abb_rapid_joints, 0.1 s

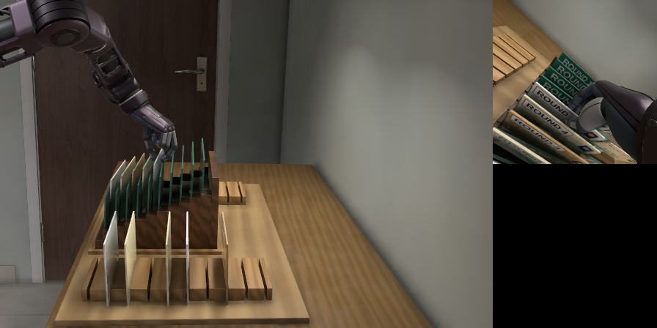R joints 117 9 -122 104 -108 64 -75, 508 42 186, -2 -1 -100, 100 -8 -2, 8, tips 13 29 104, 20 49 105, 5 50 105, -8 33 53, -18 33 47. Torso joints 652. Base. Camera 574 -1237 521, 10 96 -26, 100 -9 4
MoveAbsJ [116.6,8.7,-121.6,103.8,-107.7,64.2,-74.5], vmax, fine, tool0;
g_MoveTo 7.9;
Set_thumb [12.6,29.1,104.3];
Set_index [20.0,49.3,104.9];
Set_middle [5.5,49.9,105.0];
Set_ring [-7.8,33.5,53.5];
Set_little [-18.3,33.2,47.2];
Set_torso [651.9];
Set_base [0.0,0.0,0.0];

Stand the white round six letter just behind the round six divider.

MoveAbsJ [116.9,8.8,-121.3,103.5,-107.2,64.3,-75.2], vmax, fine, tool0;
g_MoveTo 8.6;
Set_thumb [12.8,29.3,104.3];
Set_index [20.0,50.1,104.9];
Set_middle [5.5,50.1,105.0];
Set_ring [-8.8,33.4,55.7];
Set_little [-17.3,32.9,49.9];
Set_base [0.0,0.1,0.0];
